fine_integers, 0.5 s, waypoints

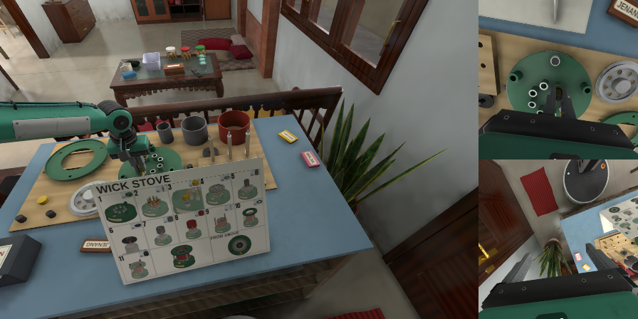R 389 -427 543, 0 0 -100, 0 100 0, 110. L 615 334 121, 1 0 -100, -19 98 0, 10. Base. Head 0 47. Camera 134 -1 675, 68 0 -73, 0 -100 0
38916,-42675,54287,7,-31394,-21,11000,61497,33414,12082,-2970,31156,-17,1042,0,0,0,-1,8187

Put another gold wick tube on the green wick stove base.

38956,-42656,54305,7,-31403,-10,11000,61505,33375,11999,-2971,31170,-5,2542,0,2,3,-16,8177
